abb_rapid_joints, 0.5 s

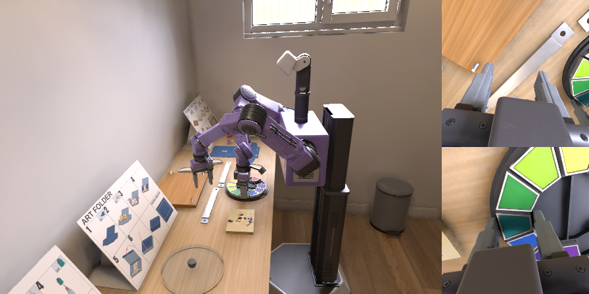R joints 126 -8 63 105 -39 -64 117, 311 106 28, 0 0 -100, -11 -99 0, 50. L joints 140 15 34 100 -20 -67 -5, 500 120 92, 0 -1 -100, -91 -41 0, 60. Torso joints 646. Base. Camera 281 1330 816, 10 -91 -41, -100 -8 -6
T_ROB_R: MoveAbsJ [126.2,-8.4,63.2,105.3,-39.2,-63.8,117.1], vmax, fine, tool0;
T_ROB_R: g_MoveTo 49.9;
T_ROB_L: MoveAbsJ [139.9,15.4,33.6,99.5,-19.9,-66.9,-5.4], vmax, fine, tool0;
T_ROB_L: g_MoveTo 59.5;
Set_torso [645.8];
Set_base [0.0,0.0,0.0];

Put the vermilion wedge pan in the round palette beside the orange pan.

T_ROB_R: MoveAbsJ [128.3,-5.3,65.6,106.0,-35.9,-67.7,114.4], vmax, fine, tool0;
T_ROB_R: g_MoveTo 59.5;
T_ROB_L: MoveAbsJ [139.9,15.3,33.6,99.6,-19.9,-66.8,-5.3], vmax, fine, tool0;
